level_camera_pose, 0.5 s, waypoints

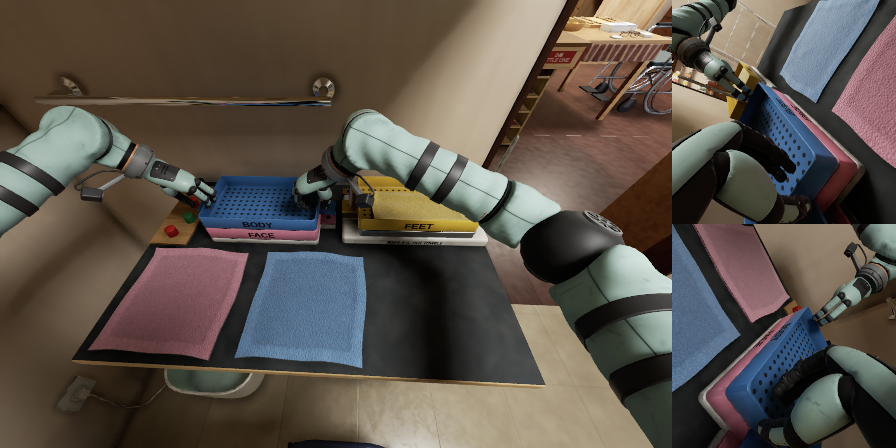R -50 366 376, 1 97 26, -100 0 6, 24, tips 13 21 105, 18 58 105, 3 58 105. L -304 370 390, 2 97 25, -100 1 6, 24, tips 12 -21 105, 17 -57 106, 3 -58 105. Base. Head 3 32. Camera 470, -1 75 66, 100 1 0
R487592344501597526400500506024t500500500i500500500m500500500 L424592347502597525400501506024t500500500i500500500m500500500 B500500500 E500500

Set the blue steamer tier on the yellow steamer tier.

R488592344501597526400500506024 L425592348502597525400500505024m500499500 E500499
